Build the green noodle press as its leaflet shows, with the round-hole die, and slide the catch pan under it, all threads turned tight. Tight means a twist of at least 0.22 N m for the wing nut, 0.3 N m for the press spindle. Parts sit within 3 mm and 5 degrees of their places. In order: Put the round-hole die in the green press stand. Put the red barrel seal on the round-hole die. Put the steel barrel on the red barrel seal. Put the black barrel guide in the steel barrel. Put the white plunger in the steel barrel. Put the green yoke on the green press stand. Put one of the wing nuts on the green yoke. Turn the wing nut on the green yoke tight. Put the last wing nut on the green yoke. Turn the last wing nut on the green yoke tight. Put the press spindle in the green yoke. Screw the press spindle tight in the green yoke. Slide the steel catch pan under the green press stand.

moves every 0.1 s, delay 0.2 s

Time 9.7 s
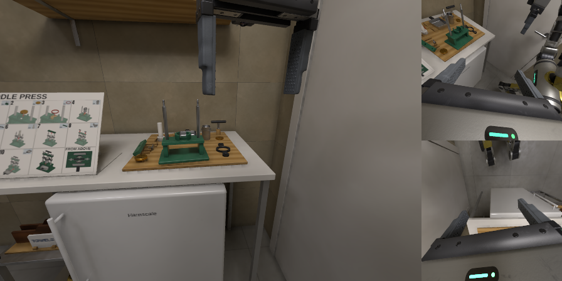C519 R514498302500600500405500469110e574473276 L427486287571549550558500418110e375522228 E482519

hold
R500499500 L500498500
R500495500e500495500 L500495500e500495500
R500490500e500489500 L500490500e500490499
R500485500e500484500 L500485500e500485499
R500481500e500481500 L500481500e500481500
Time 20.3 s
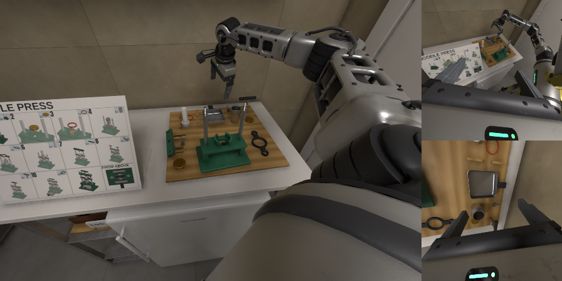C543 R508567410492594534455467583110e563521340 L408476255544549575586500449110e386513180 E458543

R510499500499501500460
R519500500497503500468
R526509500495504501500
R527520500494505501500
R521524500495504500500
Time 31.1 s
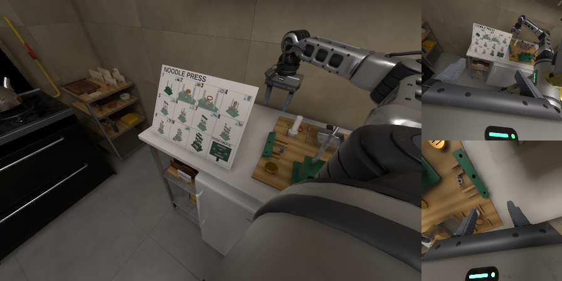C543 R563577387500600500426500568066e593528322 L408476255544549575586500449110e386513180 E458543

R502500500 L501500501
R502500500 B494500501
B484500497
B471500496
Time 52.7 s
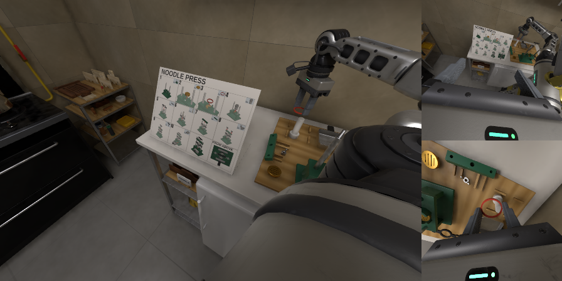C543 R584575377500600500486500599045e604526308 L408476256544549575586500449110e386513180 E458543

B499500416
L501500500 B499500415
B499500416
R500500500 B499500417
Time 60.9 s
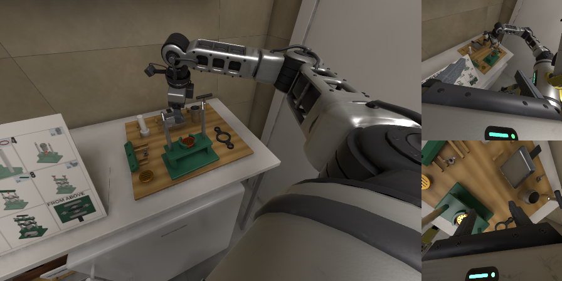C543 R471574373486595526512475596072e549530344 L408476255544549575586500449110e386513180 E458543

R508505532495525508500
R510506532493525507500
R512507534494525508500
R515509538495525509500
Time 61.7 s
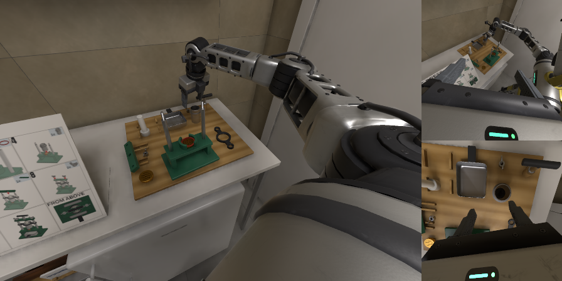C543 R481581403481595526575497566072e547534344 L408476255544549575586500449110e386513180 E458543

R503514508
R501507503501501500500
hold
hold
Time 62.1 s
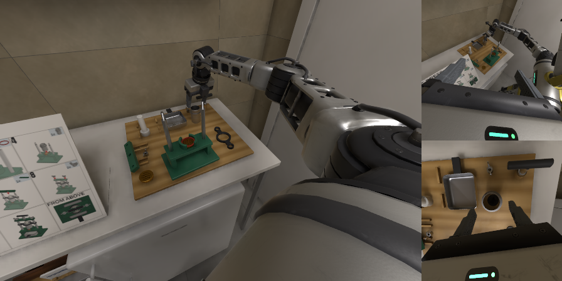C543 R483586408480594527580500560072e546536344 L408476255544549575586500449110e386513180 E458543

hold
hold
hold
R499500500
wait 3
R498510502500500501500
R496520504
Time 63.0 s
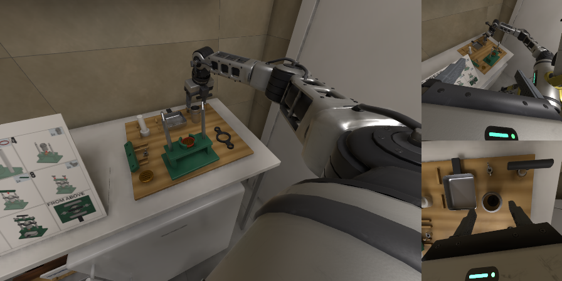C543 R482586408480594528580499560072e546536344 L408476255544549575586500449110e386513180 E458543

R496523505
R497518505
R498510503
R499503501
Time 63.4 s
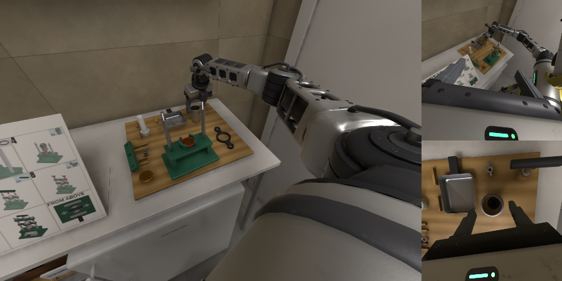C543 R481593410479594527580500560072e543539343 L408476255544549575586500449110e386513180 E458543

hold
hold
R501500500500500500460
R500500500500500500460
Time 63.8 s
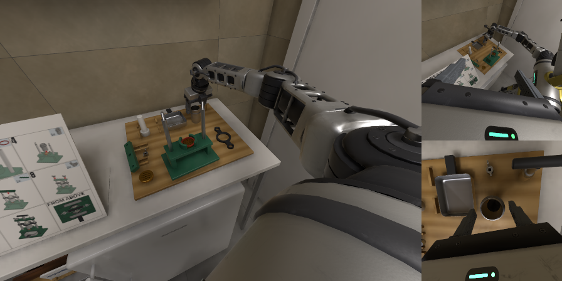C543 R481595410479594528580500560072e542540343 L408476255544549575586500449110e386513180 E458543

R500500500500500500460
R500500500500500500490
R500493496500500500490
R501481489500500500490
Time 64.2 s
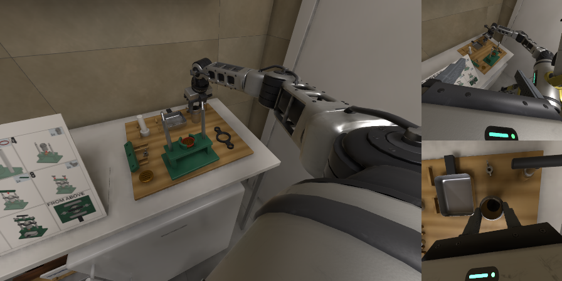C543 R481595410479594528580500560046e542540343 L408476255544549575586500449110e386513180 E458543

R499469480500501500500
R494465468
R489467460500502501500
R486469457500503500500
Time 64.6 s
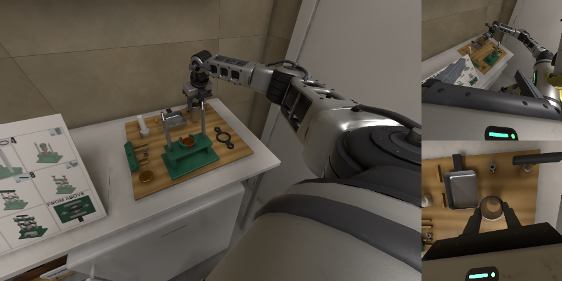C543 R480585402480594528581500559046e548536343 L408476255544549575586500449110e386513180 E458543

R485471456499503500500
R485472455499503500500
R488474454500503500500e502489500
R491475453500503500500e502490500
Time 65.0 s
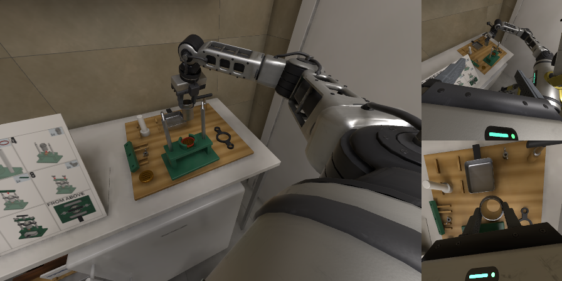C543 R474572383481594529583500555046e552532343 L408476255544549575586500449110e386513180 E458543

R498479451500503500500e503490500
R505485450499503500500
R512492452499502500500
R518499458
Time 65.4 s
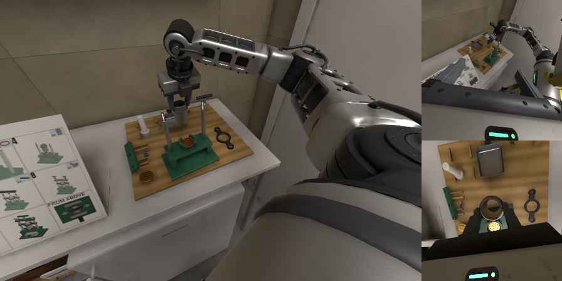C543 R473564363482594530586500552046e553528343 L408476255544549575586500449110e386513180 E458543

R517507468500501500500
R511513481
R504513491499501500500
R501507496
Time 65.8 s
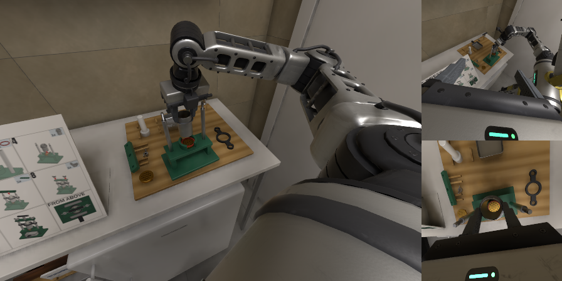C543 R480566349482594530586500550046e559529342 L408476255544549575586500449110e386513180 E458543

hold
hold
hold
R500500501
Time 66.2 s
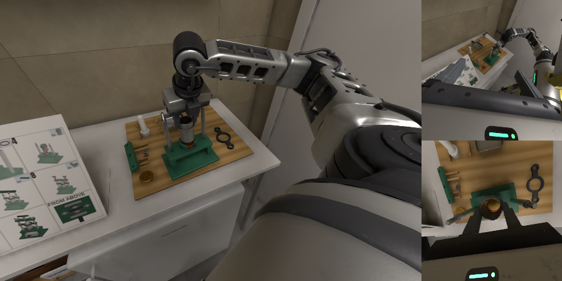C543 R480568348482594530587501550046e560530341 L408476255544549575586500449110e386513180 E458543

R500503501
R500505500501500500500
R500505499
R500504499
R500504500
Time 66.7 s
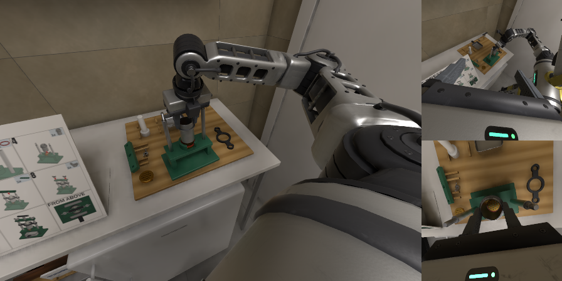C543 R480570349482594530587500550046e560531341 L408476255544549575586500449110e386513180 E458543

R500504500
R500504500
R500503500
hold
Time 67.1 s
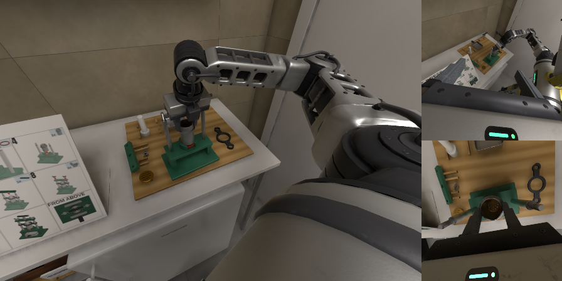C543 R480572348482594530587500550046e560531341 L408476255544549575586500449110e386513180 E458543

hold
hold
R500500500500500500518
hold
hold
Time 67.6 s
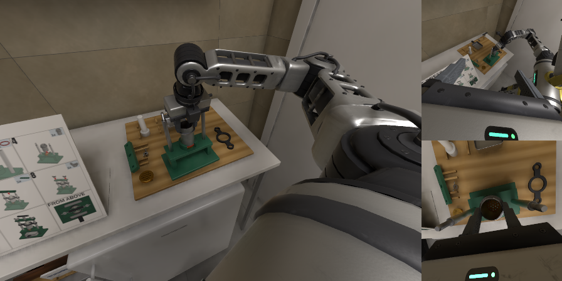C543 R480573349482594530587500550046e560532341 L408476255544549575586500449110e386513180 E458543

hold
R499495501
R498482504
R493472513
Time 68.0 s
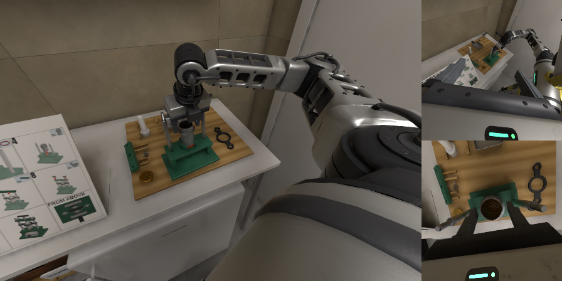C543 R480572349482594530587500550064e560531341 L408476255544549575586500449110e386513180 E458543

R485472527500502500500
R484479538498506500500
R495491544497510500500
R511503544497513501500
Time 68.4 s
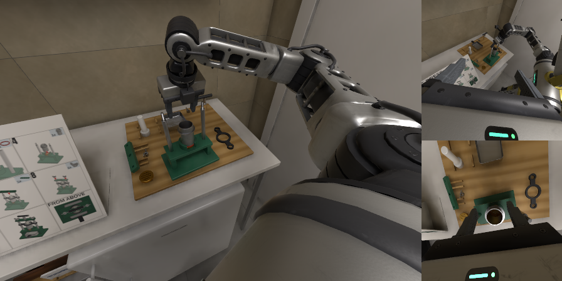C543 R475561359484594530589501546064e553528343 L408476255544549575586500449110e386513180 E458543

R527516538498517503500
R537524530498520505500
R540527523498522506500e537506489
R541529518497523505500e534505488
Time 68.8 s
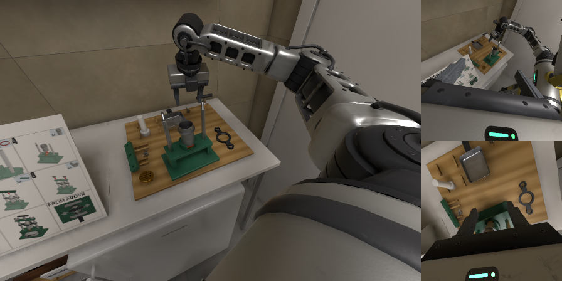C543 R484567375487595529597506524064e559530342 L408476255544549575586500449110e386513180 E458543

R540531513494523502500e523504491
R538534507492521498500
R536537501491519495500
R533539496492517494500
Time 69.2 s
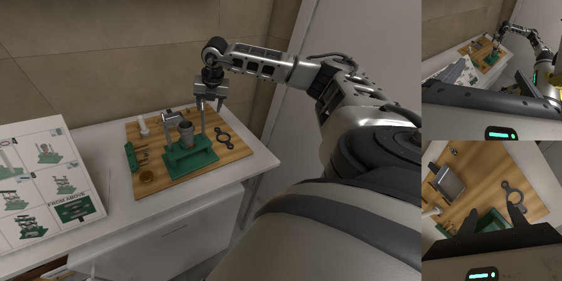C543 R501580381493597525599510490064e570532338 L408476255544549575586500449110e386513180 E458543

R526539492494513495500
R518535491496509496500
R509529493498505498500
R503520497500503499500
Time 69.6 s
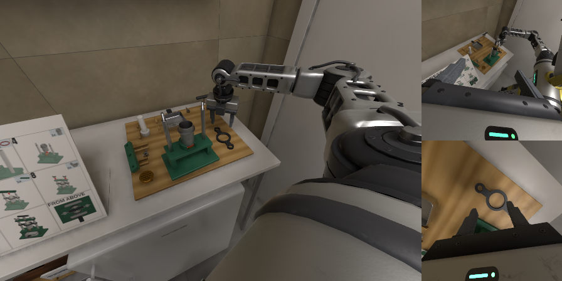C543 R512596379504599515595500470064e573535336 L408476255544549575586500449110e386513180 E458543

R501510499
hold
hold
R500500500500500500522
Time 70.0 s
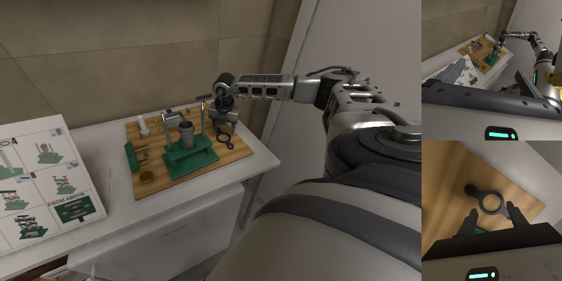C543 R513602378506599515595500467064e573537336 L408476255544549575586500449110e386513180 E458543

hold
hold
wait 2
R499508501499500501500
R499518502
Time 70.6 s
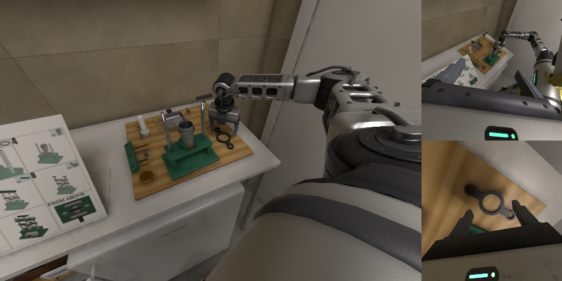C543 R513602378506599515595500467086e573537336 L408476255544549575586500449110e386513180 E458543

R500522502
R501519502
R501511502
hold
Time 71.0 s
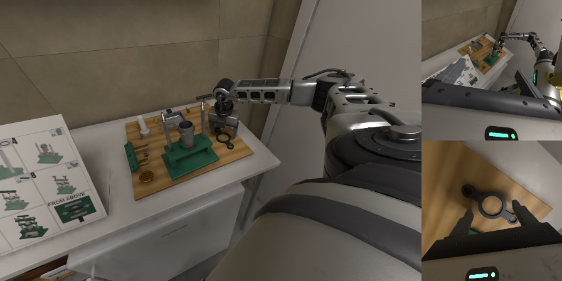C543 R513609378505599514595500467086e572539336 L408476255544549575586500449110e386513180 E458543

R500501500
hold
R500500500500500500460
R500499500500500500460
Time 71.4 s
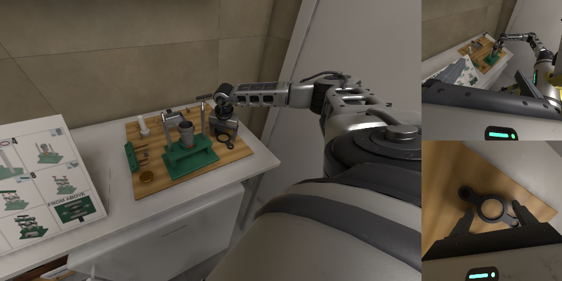C543 R513611379505599514595500467086e572539336 L408476255544549575586500449110e386513180 E458543

R500499500500500500460
R500500500500500500490
R500499500500499500490
R499487500500497500490
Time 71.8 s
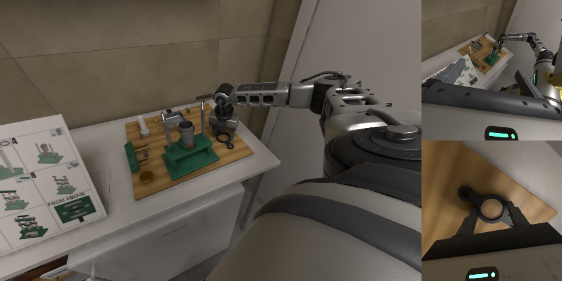C543 R513611379505599514595500467065e572539336 L408476255544549575586500449110e386513180 E458543

R498471500500494500500
R494457500500488500500
R489449500500482500500
R481449499500477500500
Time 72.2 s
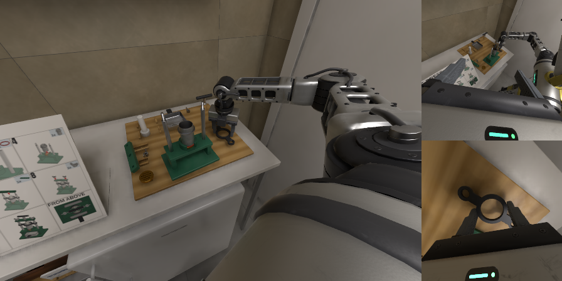C543 R512600379503599515597500477065e573537336 L408476255544549575586500449110e386513180 E458543

R474455498499473500500e488488507
R470462498500471500500
R469468497500471500500
R471472495500471500500
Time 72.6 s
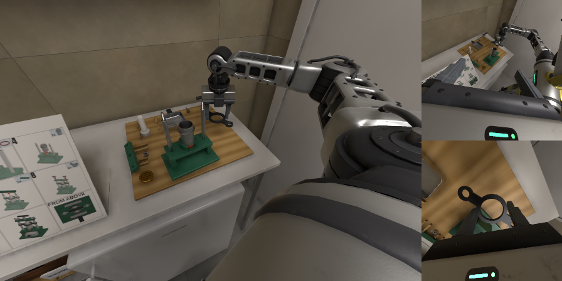C543 R502580378497599515599500515065e568532338 L408476255544549575586500449110e386513180 E458543

R473473493500471500500
R475473489500471500500
R477472485500471500500
R480470480500471501500
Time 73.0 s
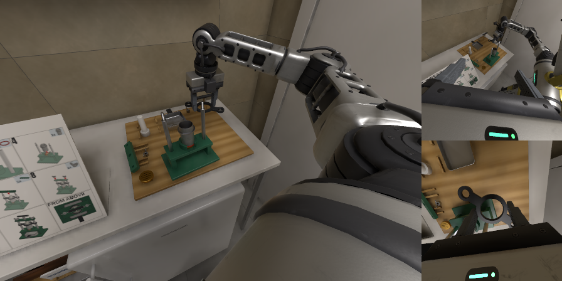C543 R490568375492599512583500555065e560529341 L408476255544549575586500449110e386513180 E458543

R483468476500471501500
R486466469500472500500
R488466463500473500500
R491473461500477500500
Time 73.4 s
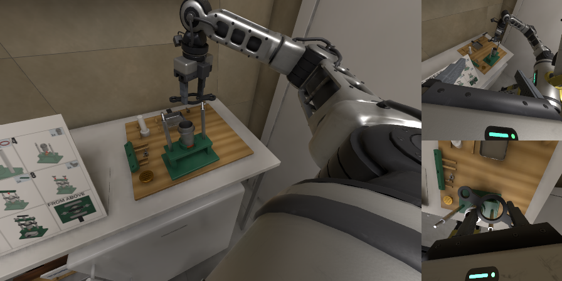C543 R483554364486599508552500585065e555525342 L408476255544549575586500449110e386513180 E458543

R493485461500482500500
R495502473499488500500
R498515487499493500500
R500515497499497500500
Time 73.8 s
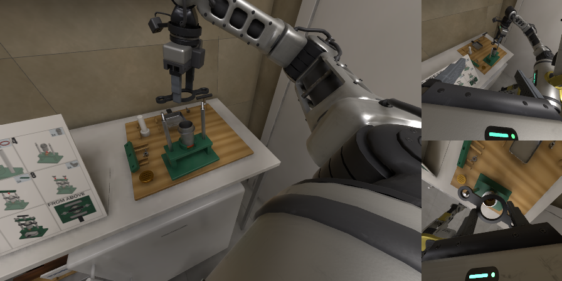C543 R480548349485599505527500596065e554523343 L408476255544549575586500449110e386513180 E458543

R500507500500499500500
hold
hold
R500500500
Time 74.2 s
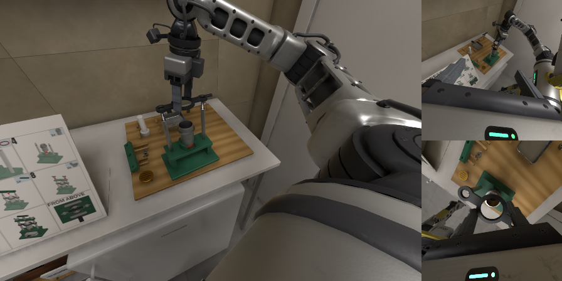C543 R480552348485599503524500597065e554525343 L408476255544549575586500449110e386513180 E458543

R500502500
R500504500
R499506501
R499506501
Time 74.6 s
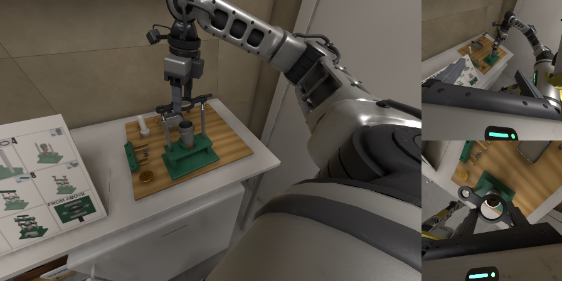C543 R480553348485599503524500597065e555525343 L408476255544549575586500449110e386513180 E458543

R499505501
R500505500501500500500
R500506500
R500506500
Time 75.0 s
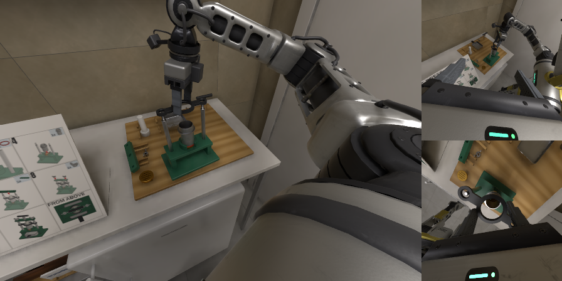C543 R479555349485599504524500597065e555526343 L408476255544549575586500449110e386513180 E458543

R500506500
R500506500
R500505500
R500505500
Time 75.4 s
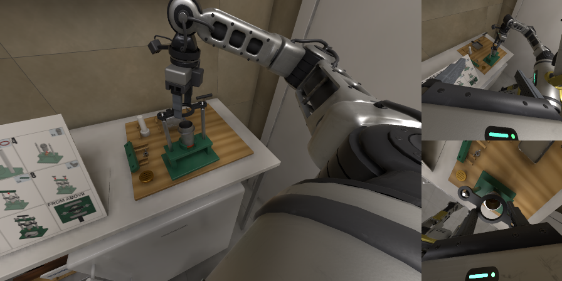C543 R479558349485599504524500597065e556527343 L408476255544549575586500449110e386513180 E458543

R500506500
R500506500
R500505500
R500505500
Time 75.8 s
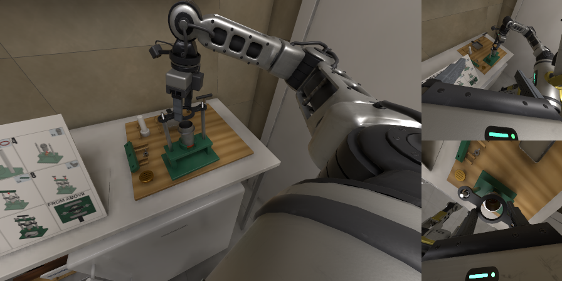C543 R479560349485599504524499597065e556528342 L408476255544549575586500449110e386513180 E458543

R500506500
R500506500
R500506500
R500505500
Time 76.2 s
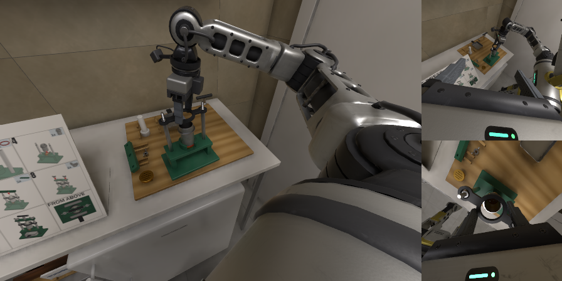C543 R479562349485599504524500597065e556529342 L408476255544549575586500449110e386513180 E458543

R500505500
R500505500
R500506500
R500506500
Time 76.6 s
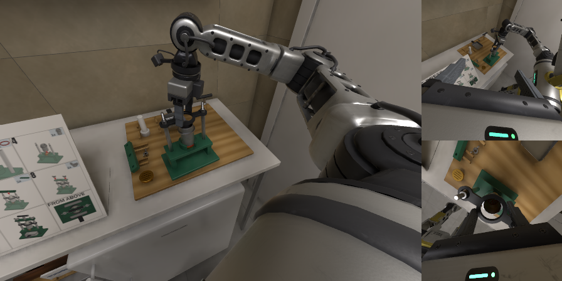C543 R479565349485599504524499597065e557530342 L408476255544549575586500449110e386513180 E458543

R500506500
R500505500
R500505500
R500506500
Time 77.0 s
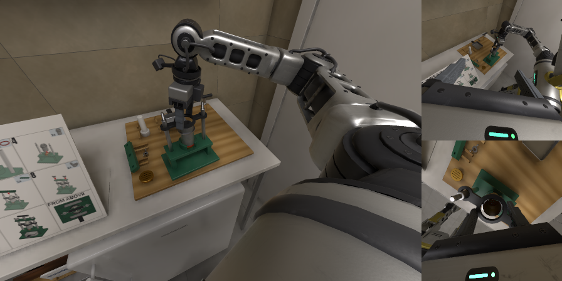C543 R479568349485599504524500597065e557531342 L408476255544549575586500449110e386513180 E458543

R500506500
R500505500
R500505500
R500506500e502498500
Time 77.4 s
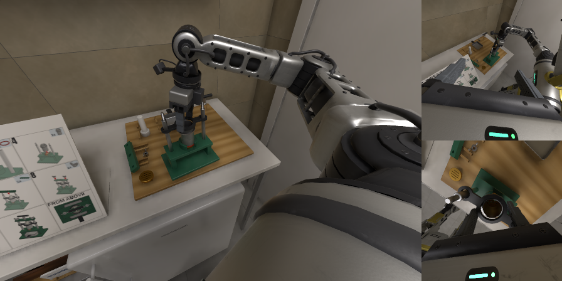C543 R479570349485599504524499597065e558532342 L408476255544549575586500449110e386513180 E458543

R500506500
R500505500
R500505500
R500505500
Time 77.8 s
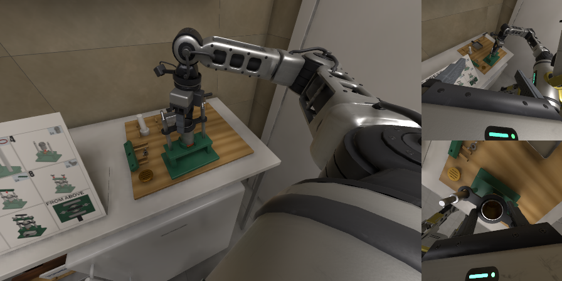C543 R479571349485599504524499597065e558530342 L408475255544549575586500449110e386512181 E458543

R500503500
hold
hold
R500501500500500500511
hold
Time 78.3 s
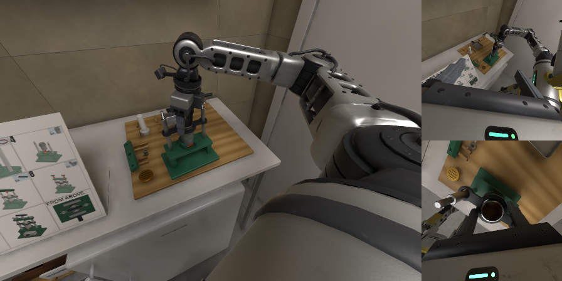C543 R479572349485599504524500597065e558531342 L408475255544549575586500449110e386512181 E458543

hold
hold
R500495501
R499482503500501501500
R495472509501501501500
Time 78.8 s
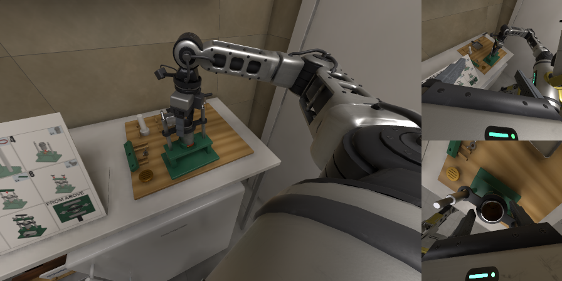C543 R479572349485599504524500597076e558531342 L408475255544549575586500449110e386512181 E458543

R488474525504501502500
R481485540506502504500
R477498548509504505500
R473507548511505505500
